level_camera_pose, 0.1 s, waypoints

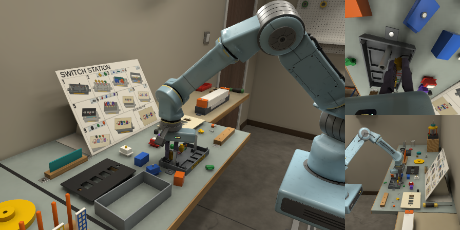R 9 400 730, 0 100 -1, -100 0 9, 14. Camera 437, 2 34 94, 100 -5 0
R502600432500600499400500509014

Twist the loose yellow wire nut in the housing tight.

R502600434499600499416500554010
